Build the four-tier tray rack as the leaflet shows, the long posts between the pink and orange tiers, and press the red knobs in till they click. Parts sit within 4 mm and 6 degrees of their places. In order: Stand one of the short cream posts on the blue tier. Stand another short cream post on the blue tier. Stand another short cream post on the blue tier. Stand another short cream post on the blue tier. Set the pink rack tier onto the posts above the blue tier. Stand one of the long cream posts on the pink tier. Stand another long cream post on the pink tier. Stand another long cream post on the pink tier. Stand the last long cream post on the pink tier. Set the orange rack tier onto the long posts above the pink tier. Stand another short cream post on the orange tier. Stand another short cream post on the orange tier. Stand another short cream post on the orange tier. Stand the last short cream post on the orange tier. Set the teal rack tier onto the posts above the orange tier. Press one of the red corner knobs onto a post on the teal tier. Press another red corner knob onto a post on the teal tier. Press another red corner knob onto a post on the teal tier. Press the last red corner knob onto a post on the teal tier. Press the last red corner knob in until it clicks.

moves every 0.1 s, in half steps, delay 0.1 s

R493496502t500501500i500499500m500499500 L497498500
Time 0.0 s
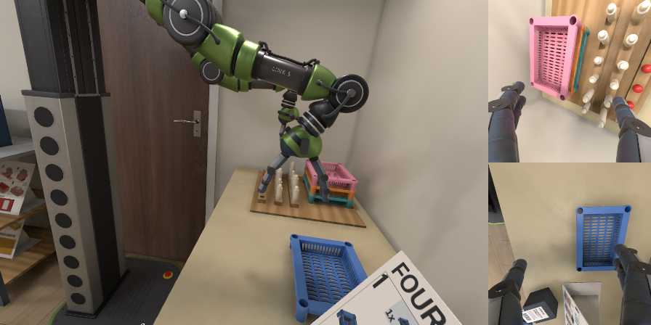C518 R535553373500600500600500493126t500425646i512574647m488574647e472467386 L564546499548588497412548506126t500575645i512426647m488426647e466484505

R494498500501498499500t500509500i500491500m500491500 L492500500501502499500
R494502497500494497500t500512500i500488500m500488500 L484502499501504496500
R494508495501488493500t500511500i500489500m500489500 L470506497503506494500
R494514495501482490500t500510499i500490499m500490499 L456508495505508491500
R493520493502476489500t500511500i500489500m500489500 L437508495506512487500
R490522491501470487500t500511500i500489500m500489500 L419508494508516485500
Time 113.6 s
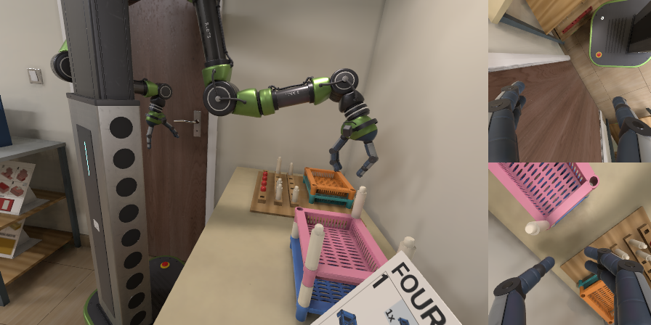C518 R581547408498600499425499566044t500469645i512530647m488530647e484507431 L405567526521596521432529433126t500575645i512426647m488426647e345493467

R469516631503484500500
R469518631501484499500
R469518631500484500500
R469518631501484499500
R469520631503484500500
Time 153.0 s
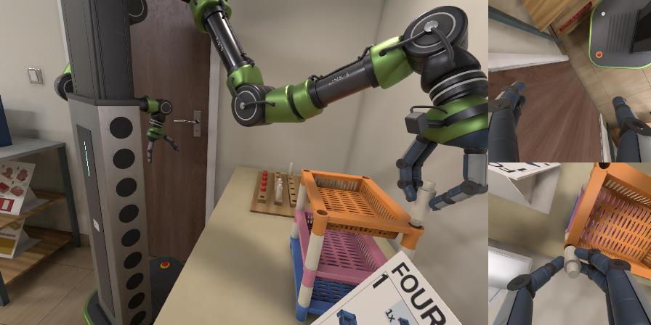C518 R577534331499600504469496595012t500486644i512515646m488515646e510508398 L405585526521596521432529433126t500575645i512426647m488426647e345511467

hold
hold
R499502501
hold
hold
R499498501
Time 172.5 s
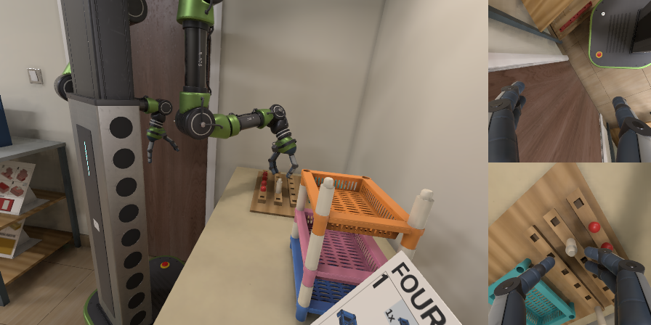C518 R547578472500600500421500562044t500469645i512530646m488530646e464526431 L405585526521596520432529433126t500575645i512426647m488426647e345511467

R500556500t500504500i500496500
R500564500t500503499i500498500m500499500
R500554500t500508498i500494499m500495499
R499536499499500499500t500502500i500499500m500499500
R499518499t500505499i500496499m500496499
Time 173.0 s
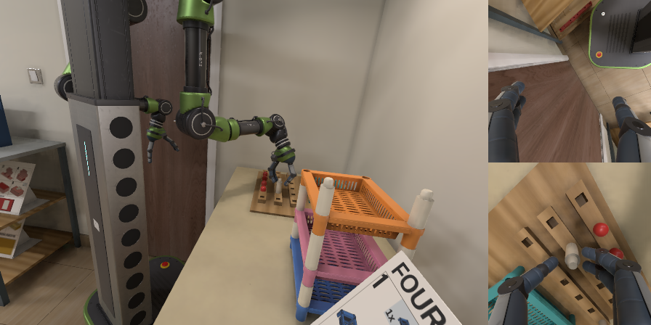C518 R547589472499600500421499562033t500476645i512525646m488526646e464526432 L405585526521596520432529433126t500575645i512426647m488426647e345511467

Rt500496501i500501501m500501501
hold
Ri500502501
hold
hold
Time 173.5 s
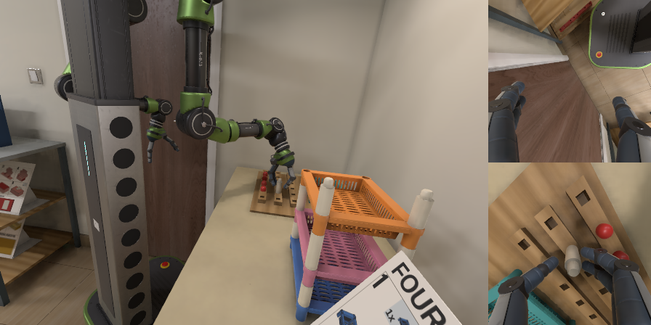C518 R547591472500600499421500562033t500474645i512525647m488525647e464526432 L405585526521596520432529433126t500575645i512426647m488426647e345511467

Rt500508500i500492500m500492500
Rt500511500i500488500m500488500
Rt500511500i500488500m500488500
Rt500502499i500498499m500498499
Rt500508496i500494497m500494497
Rt500516493i500488495m500489495
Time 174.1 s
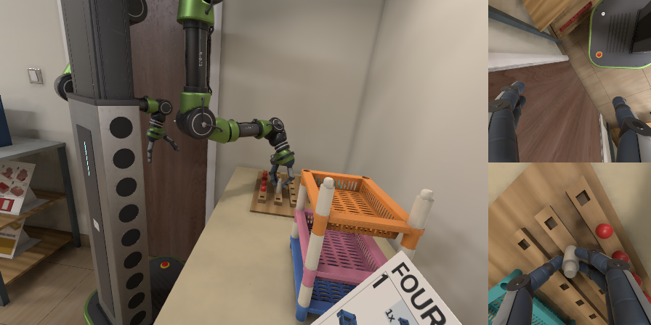C518 R547591472500600500421500562016t500483645i512516647m488516647e464526432 L405585526521596520432529433126t500575645i512426647m488426647e345511467

Rt500520491i500485494m500485494
Rt500517492i500485494
R500490500i500484494m500484494
R500472500501500499500t500516493
R505448488
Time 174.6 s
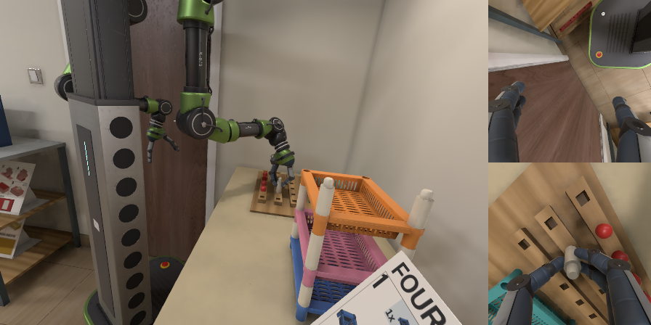C518 R547590472500600500421500562012t500486643i512515646m488516646e464526432 L405585526521596520432529433126t500575645i512426647m488426647e345511467

R515428468503504500500
R528414445501506501500
R537408426500508500500
R542408414500508500500
R544408406499508499500
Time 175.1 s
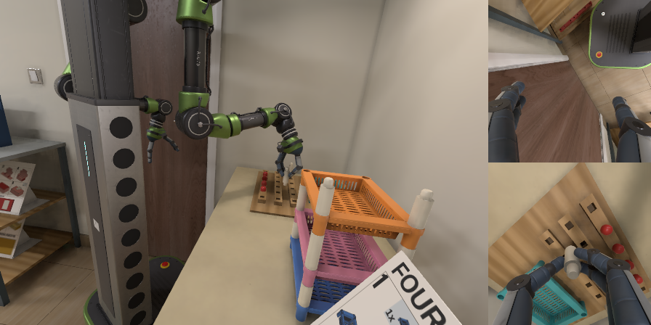C518 R552574463500600501424499564012t500486644i512515646m488516646e463526432 L405585526521596520432529433126t500575645i512426647m488426647e345511467

R546412401497508500500
R544414400497508500500
R545416398499508501500
R545418398500508500500
R544420394499508499500
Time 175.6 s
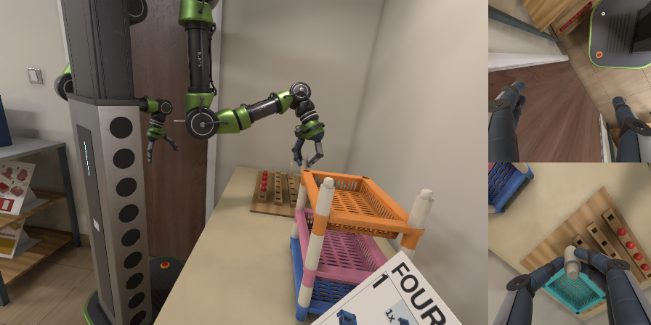C518 R562555441500600501428499569012t500486644i512515646m488516646e468526434 L405585526521596520432529433126t500575645i512426647m488426647e345511467

R544422391499508499500
R544424391497508500500
R545428390497508500500
R545432387497508500500
R546434386500508500500
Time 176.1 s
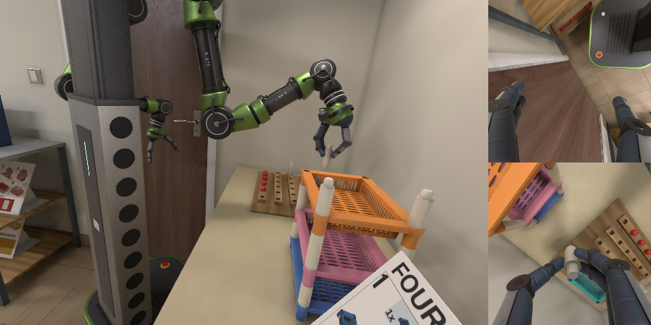C518 R572539418500600501432500573012t500486644i512515646m488516646e483525433 L405585526521596520432529433126t500575645i512426647m488426647e345511467

R546438383500508500500
R545444381499508499500
R542460387499506499500
R536482403499506499500
R525502431
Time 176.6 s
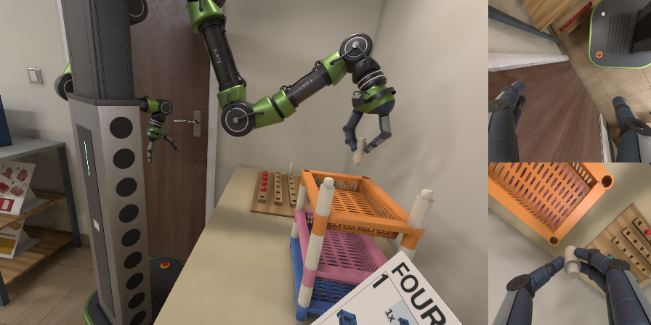C518 R583528391500600501436499577012t500486644i512515646m488516646e502519424 L405585526521596520432529433126t500575645i512426647m488426647e345511467

R512514463
R502514486
hold
R497502500
hold
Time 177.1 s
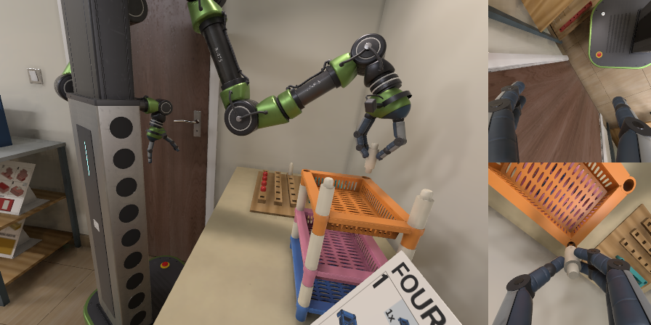C518 R585530386500600500437500578012t500486644i512515646m488516646e503518422 L405585526521596521432529433126t500575645i512426647m488426647e345511467

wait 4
R496498502
hold
R496498502
hold
hold
R497502500503500500500
R497508500t500515494i500484493m500484493
R496514499506500500500
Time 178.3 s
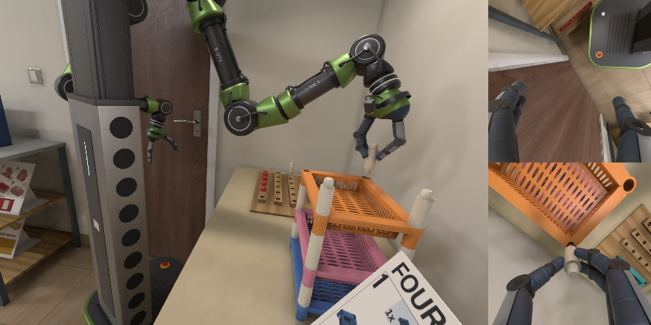C518 R585530386500600501437500578012t500486644i512515646m488516646e503518422 L405585526521596521432529433126t500575645i512426647m488426647e345511467

R494518500
R497522500
R497522500
R497522500
R497520500
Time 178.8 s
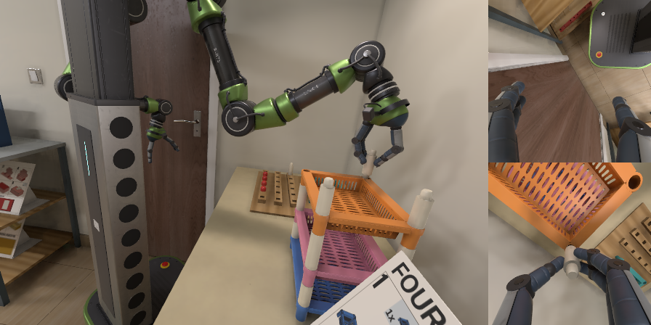C518 R584535386500600503437498578012t500486644i512514646m488515646e501519422 L405585526521596521432529433126t500575645i512426647m488426647e345511467

hold
hold
hold
Rt500512495i500488495m500488495
Rt500504499i500496499m500496499
Rt500499500i500501500m500501500
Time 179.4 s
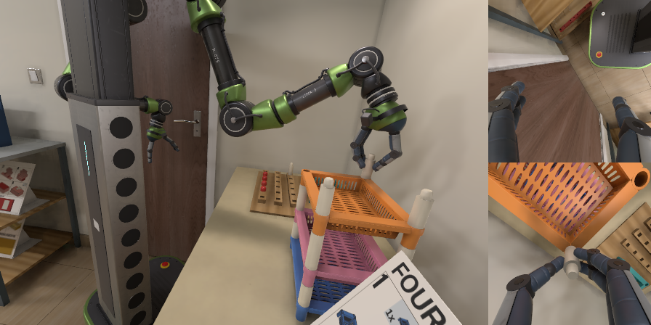C518 R584537386501600503437498578012t500486644i512515646m488515646e500520422 L405585526521596520432529433126t500575645i512426647m488426647e345511467

Rt500498500i500502500m500502500
Rt500497500i500503500m500503500
Rt500496500i500504500m500504500
Rt500486501i500514500m500513500
Ri500512500m500511500
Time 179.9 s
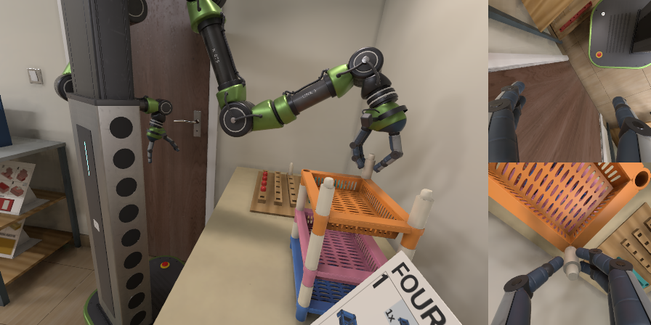C518 R584537386500600503437498578019t500482644i512518646m488519646e500520422 L405585526521596521432529433126t500575645i512426647m488426647e345511467

hold
hold
R499494501
R499474501
R497448503
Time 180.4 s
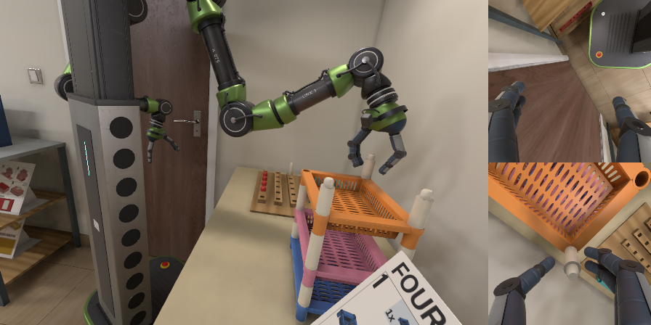C518 R584537386500600503437498578043t500469645i512530646m488530646e500520422 L405585526521596521432529433126t500575645i512426647m488426647e345511467

R494428519500498500500
R492426541500496500500
R490450577500490500500
R486482608500486500500
R481510628500484500500
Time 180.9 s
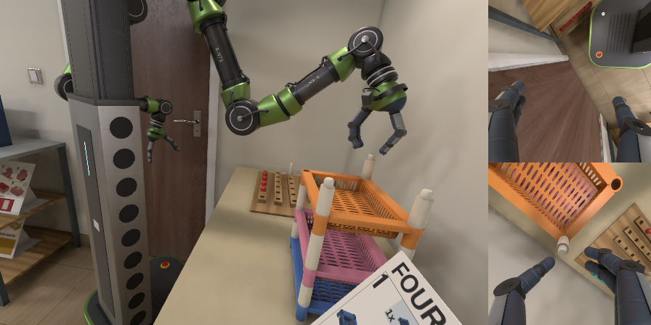C518 R584525392501600503435498576044t500469645i512530646m488530646e504518423 L405585526521596521432529433126t500575645i512426647m488426647e345511467

R480524636500482500500
R482532634500482500500
R483536633500482500500
R484540631500482500500
R483542630500482500500
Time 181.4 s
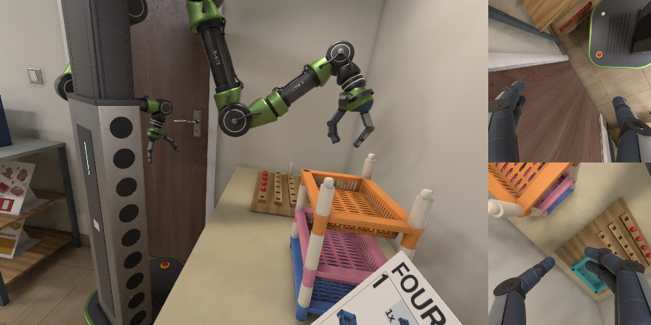C518 R580530420500600502426499567044t500469645i512530646m488530646e495522433 L405585526521596520432529433126t500575645i512426647m488426647e345511467

R483544630501482501500
R484544628501482501500
R486546630500482500500
R486548630500482500500
R487548628500482500500
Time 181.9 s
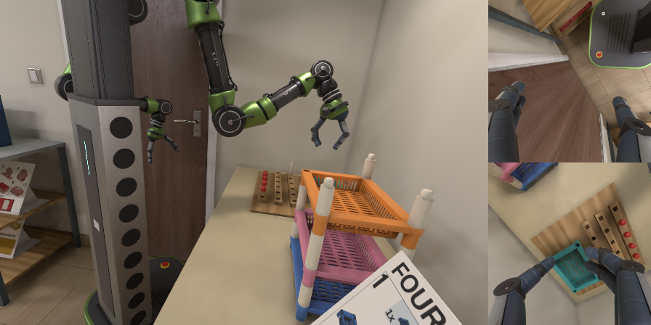C518 R577539449500600501417499556044t500469645i512530646m488530646e489523439 L405585526521596520432529433126t500575645i512426647m488426647e345511467

R487548628501482499500
R488548627501482499500
R486550627501482499500
R486550627500482500500
R488550627500482500500
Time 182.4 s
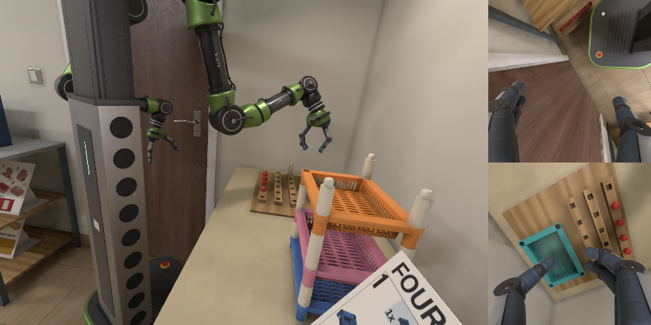C518 R575550477500600501411499545044t500469645i512530646m488530646e488523445 L405585526521596520432529433126t500575645i512426647m488426647e345511467

R488550627500484500500
R490550628503482500500
R488548627503482500500
R488548627501482499500
R491548627501482499500
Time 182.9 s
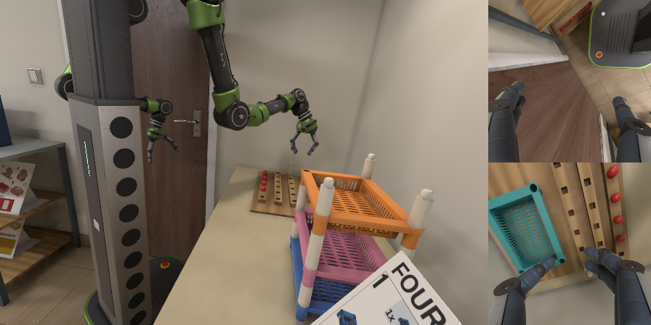C518 R573562505499600500405499533044t500469645i512530646m488530646e492520455 L405585526521596520432529433126t500575645i512426647m488426647e345511467

R491548624501482499500
R492552605500486500500
R493554580500490500500
R497546545501494499500
R498532520
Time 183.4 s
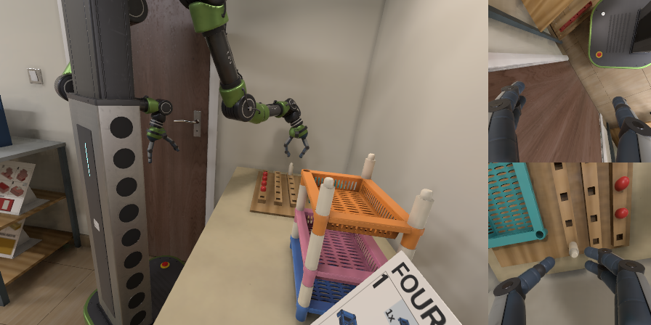C518 R571573529499600499402500521044t500469645i512530646m488530646e497514469 L405585527521596520432529433126t500575645i512426647m488426647e345511467

R499516504503498500500
hold
hold
R499500499
hold
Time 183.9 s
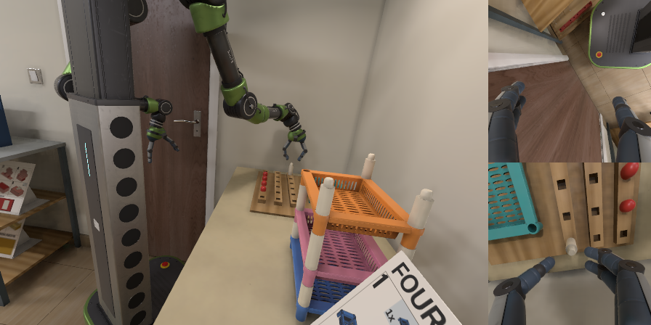C518 R571578532500600500402500520044t500469645i512530646m488530646e498513470 L405585526521596520432529433126t500575645i512426647m488426647e344510467

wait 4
R500498497
R501498496
hold
hold
hold
R499516499t500504500i500497500m500497500
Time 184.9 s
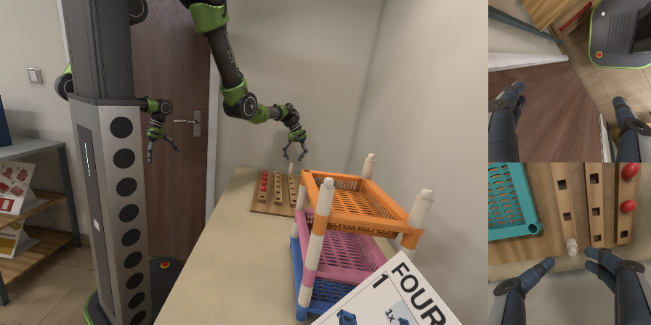C518 R571578532500600500402500520044t500469645i512530646m488530646e498513470 L405585526521596520432529433126t500575645i512426647m488426647e345511467

R499536499i500496500m500496500
R499556499t500504500
R499564499i500499500m500499500
R497554497500500497500t500508498i500494499m500494499
R499536499t500502500i500499500m500499500
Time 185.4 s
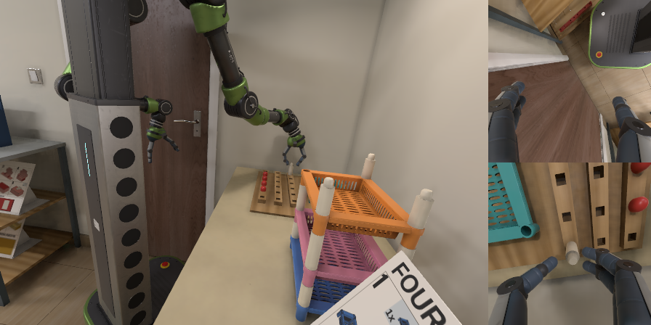C518 R571586532499600500402499520036t500473645i512527646m488526646e499512471 L405585526521596520432529433126t500575645i512426647m488426647e345511467

R499518499t500506498i500495499m500495499
R499506499t500496501i500501501m500501501
hold
hold
Rt500508500i500493500m500493500
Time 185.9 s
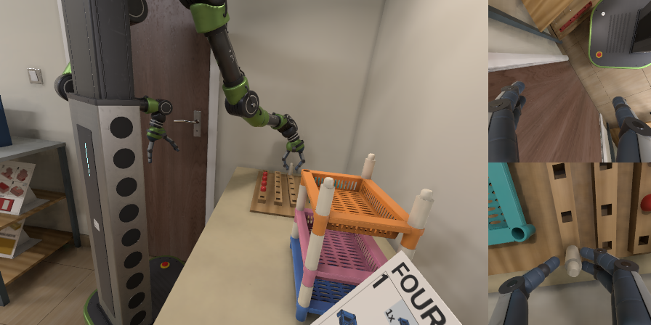C518 R571591532501600500402501520031t500476645i512524646m488524646e500511472 L405585526521596520432529433126t500575645i512426647m488426647e345510467

Rt500511500i500488500m500488500
Rt500511500i500488500m500488500
Rt500501500i500498500m500498500
Rt500507497i500495498m500495498
Rt500515493i500489495m500489495
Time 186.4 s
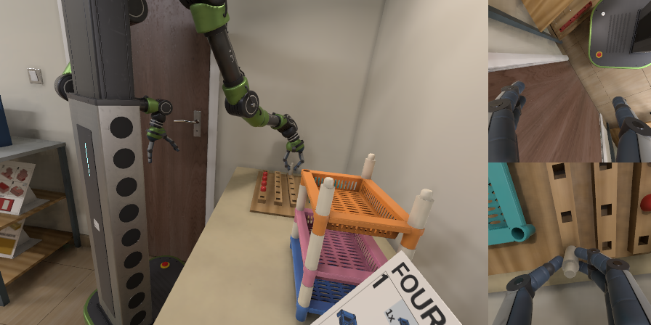C518 R571591532501600500402501520016t500483646i512516647m488516647e500512472 L405585526521596520432529433126t500575645i512426647m488426647e345510467

Rt500520490i500485493m500485493
Rt500517492i500486494
R499488499t500517492i500485494m500484493
R499472499501500501500t500517493
R496456483501504501500
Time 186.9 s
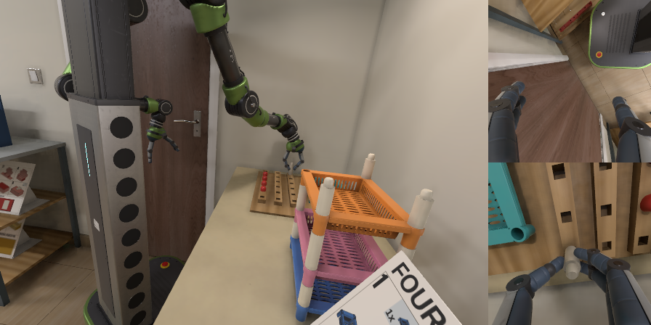C518 R571591532500600500402500520012t500486643i512515646m488515646e500512472 L405585526521596520432529433126t500575645i512426647m488426647e345511467

R492444455500508500500
R485440424500514500500
R480442399499518501500
R477444385499522501500
R476448377499522501500
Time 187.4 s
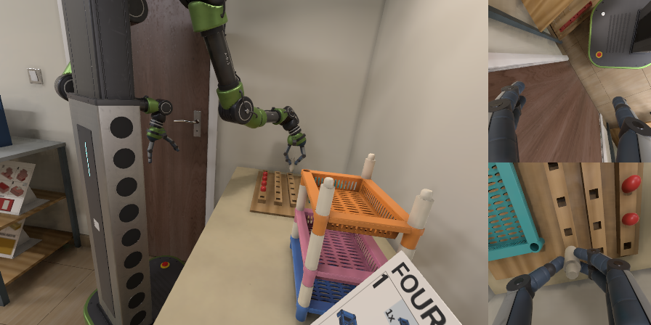C518 R569580521500600500404500527012t500486644i512515646m488515646e494518462 L405585526521596520432529433126t500575645i512426647m488426647e345510467

R476448377500522500500
R478448375499522501500
R478448375499522501500
R478448375499522501500
R479448377499522499500
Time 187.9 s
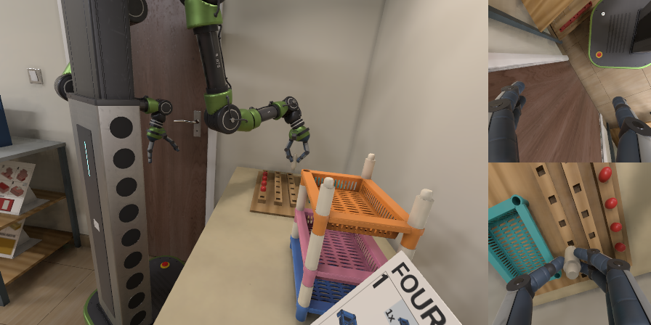C518 R565569495500600501409499542012t500486644i512515646m488515646e483524447 L405585526521596520432529433126t500575645i512426647m488426647e345511467

R479446377499522499500
R479446377497522500500
R479446377499522501500
R479446377499522501500
R479446377499522501500
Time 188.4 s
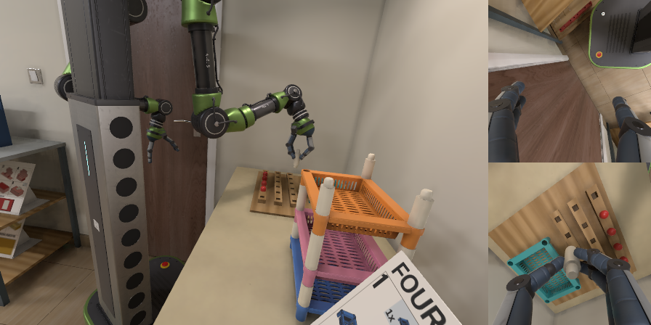C518 R560557468500600501417500556012t500486644i512515646m488515646e474526437 L405585526521596520432529433126t500575645i512426647m488426647e345511467

R478448378497522500500
R478446378497522500500
R478448378497522500500
R479446377499522501500
R479448377499522501500
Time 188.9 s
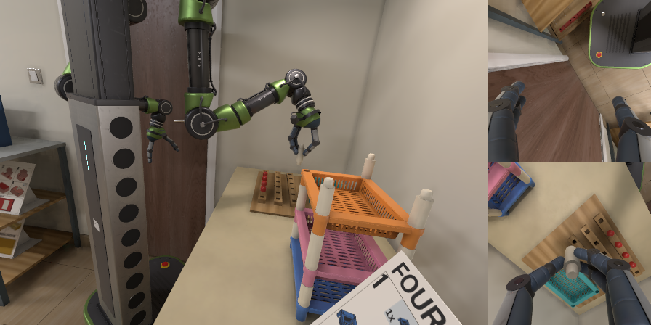C518 R556546442500600501428500569012t500486644i512515646m488515646e468526434 L405585526521596520432529433126t500575645i512426647m488426647e345511467

R479448377499522501500
R479448377497522500500
R479448377497522500500
R479448377499522499500
R478448375497522500500
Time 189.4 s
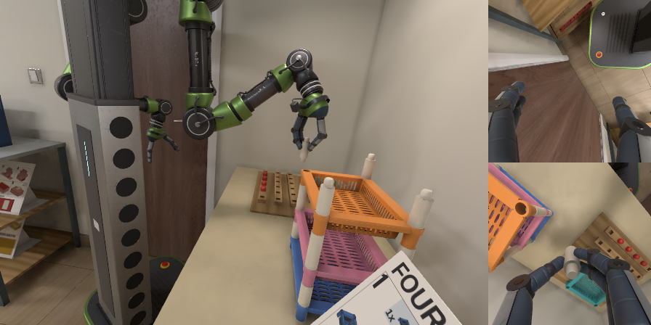C518 R551534416500600501440499580012t500486644i512515646m488515646e469526433 L405585526521596520432529433126t500575645i512426647m488426647e345511467

R480460385497520500500
R483482402499518501500
R488502430499512501500
R492514461
R496514486
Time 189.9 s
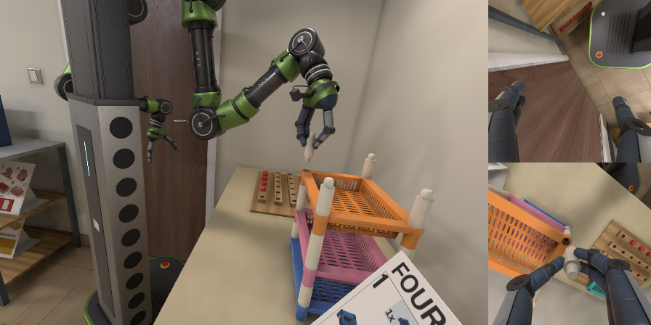C518 R547528393500600501452499588012t500486644i512515646m488515646e476526430 L405585526521596520432529433126t500575645i512426647m488426647e345511467

R499510499499502499500
R500504500
hold
hold
hold
hold
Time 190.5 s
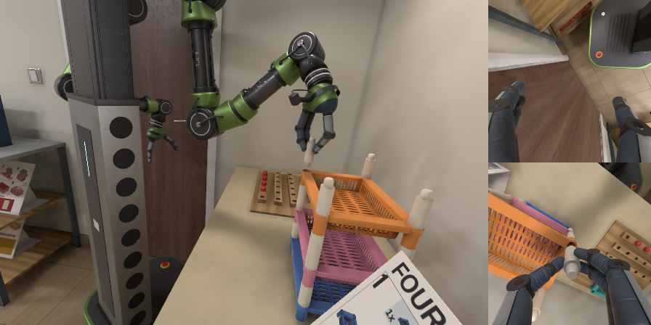C518 R547530391500600500453500588012t500486644i512515646m488515646e474526431 L405585526521596520432529433126t500575645i512426647m488426647e345511467

hold
R497498503
hold
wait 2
R497512500501500499500
R497522500503500497500
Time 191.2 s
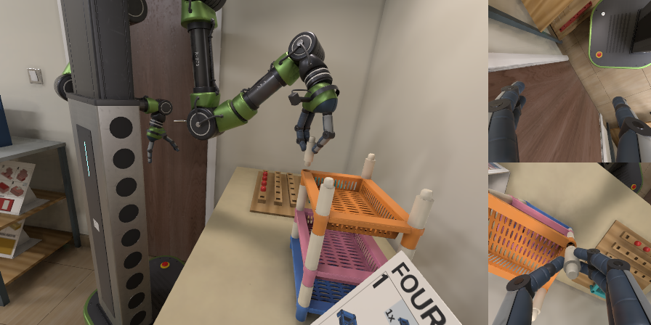C518 R547530391500600500453500588012t500486644i512515646m488515646e474526431 L405585526521596521432529433126t500575645i512426647m488426647e345511467

R497530500
R499528499
R499526499t500516493m500483493
R499522499
R499516501
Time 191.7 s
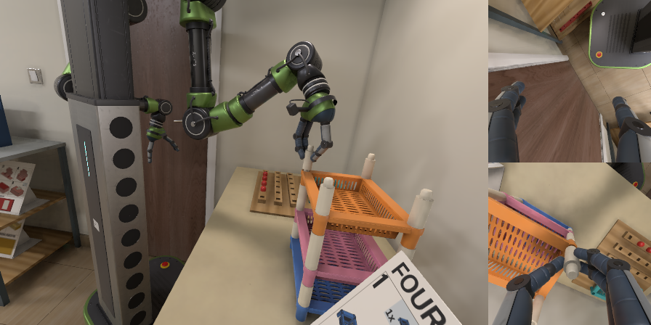C518 R547536391501600501453499588012t500486644i512514646m488515646e471526432 L405585526521596520432529433126t500575645i512426647m488426647e345511467

hold
R499504501
hold
hold
R500500500
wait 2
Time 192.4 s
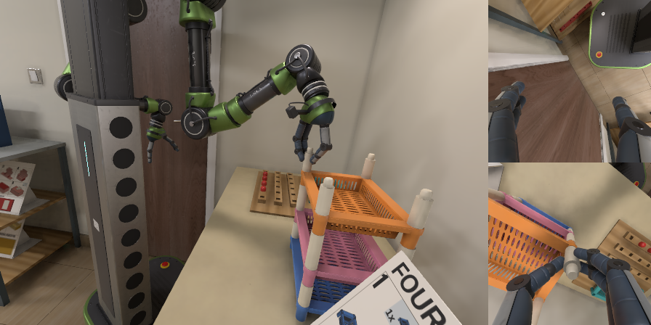C518 R547537391502600501453500588012t500486644i512514646m488515646e470526432 L405585526521596520432529433126t500575645i512426647m488426647e345511467

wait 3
R500500500
hold
Rt500511496i500489496m500488495
Rt500503499i500497499m500496499
Rt500499500i500501500m500501500
Rt500498500i500502500m500502500
Rt500497500i500503500m500503500
Rt500496500i500505500m500504500
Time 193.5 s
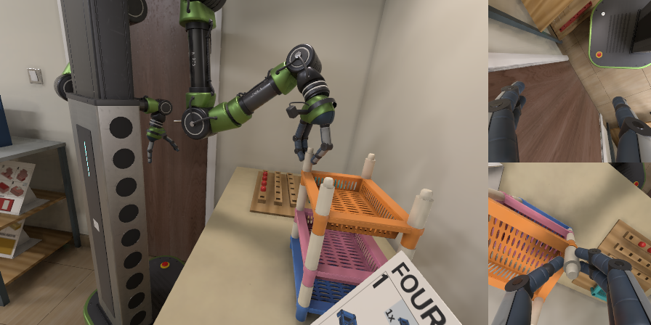C518 R547537391501600501453499588016t500483644i512516646m488518646e470526432 L405585526521596520432529433126t500575645i512426647m488426647e345511467

Rt500487501i500514500m500513500
hold
Rt500491501i500509500m500508500
hold
R497494500t500498500
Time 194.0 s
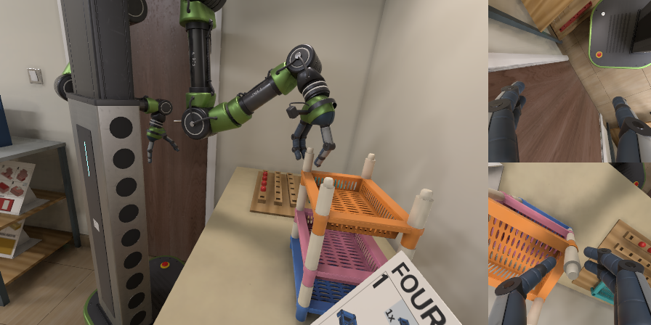C518 R547537391501600501453499588042t500471645i512530646m488529646e470526432 L405585526521596521432529433126t500575645i512426647m488426647e345511467

R497476500
R500454503t500499500
R512436514500504500500
R524438530500506500500
R546470557501514499500
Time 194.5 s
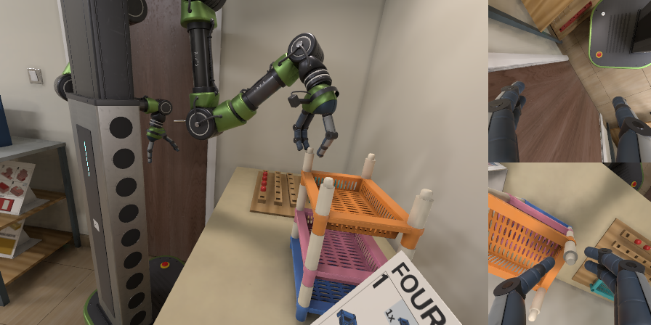C518 R548529392502600501454500589043t500469645i512530646m488530646e474526431 L405585526521596521432529433126t500575645i512426647m488426647e345511467

R561510579501518499500
R570542592503522497500
R570558595503522497500
R568566595503524497500
R563570594503524497500
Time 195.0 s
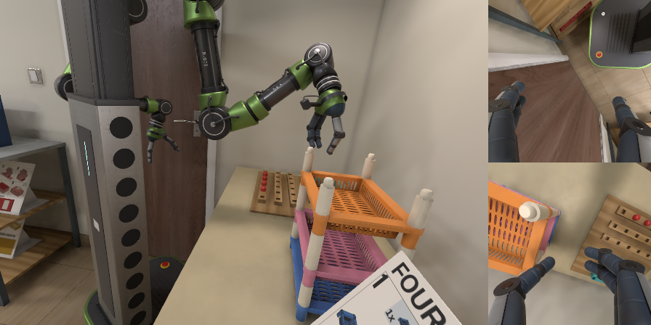C518 R562534409503600502467499594044t500469645i512530646m488530646e482525432 L405585526521596520432529433126t500575645i512426647m488426647e345511467

R562572593504524496500
R562574590504522496500
R560576589504522496500
R560576589503524497500
R560578589503524497500
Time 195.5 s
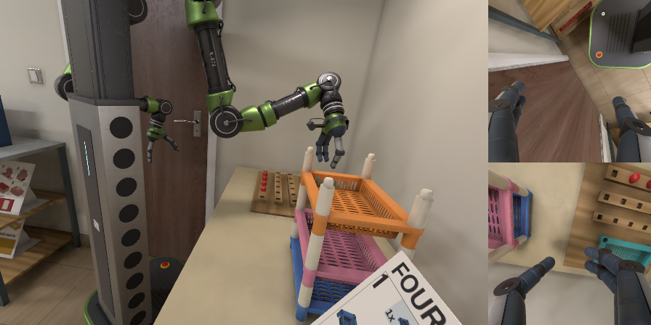C518 R576550429506600503484498599044t500469645i512530646m488530646e488524436 L405585526521596520432529433126t500575645i512426647m488426647e345511467

R561578587504524496500
R560580586504522496500
R561580584504522496500
R563578583503524497500
R561576579503522497500
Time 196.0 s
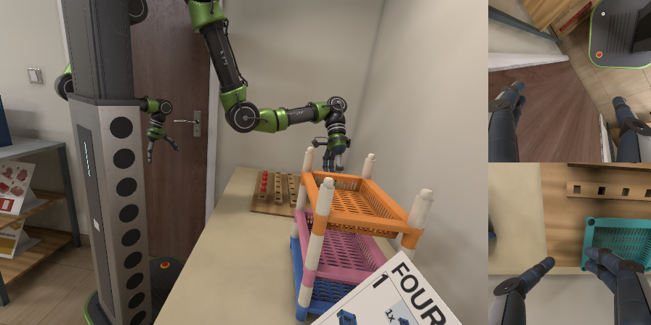C518 R589568448508600503502496600044t500469645i512530646m488530646e500520442 L405585526521596520432529433126t500575645i512426647m488426647e345511467

R550574564503518497500
R534570546503514497500
R518552524
R506532511
R500516503
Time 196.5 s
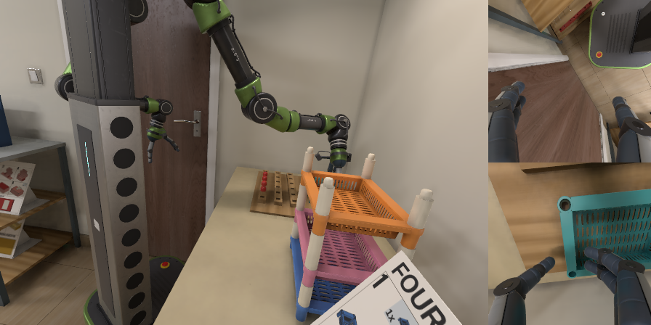C518 R599583460510599503513495599044t500469645i512530646m488530646e514512449 L405585526521596520432529433126t500575645i512426647m488426647e345511467

hold
hold
hold
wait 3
R497496497
R497496497
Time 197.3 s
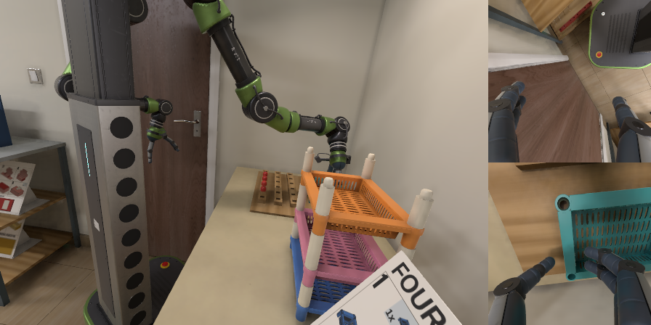C518 R599585460510599504513495599044t500469645i512530646m488530646e515512449 L405585526521596520432529433126t500575645i512426647m488426647e345511467

hold
hold
R497500500
R497512500494500500500t500502500i500499500m500499500
R496526502489500501500t500508498i500494499m500494499
R496542502483500501500t500502500i500499500m500499500
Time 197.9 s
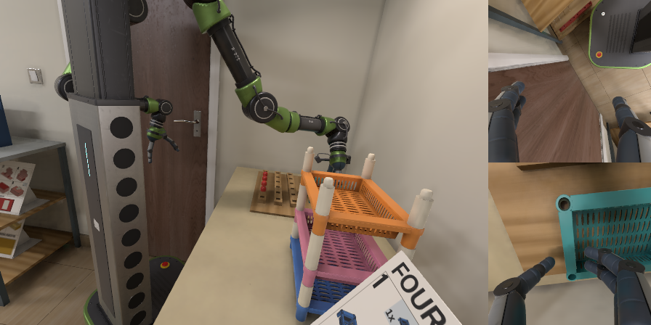C518 R599585460510599503513496599043t500469645i512530646m488530646e515512449 L405585526521596520432529433126t500575645i512426647m488426647e345511467

R496548502482500500500t500508498i500493499m500493499
R496540502484500499500t500498501i500500501m500500501
R494526500489500501500
R496512499
hold
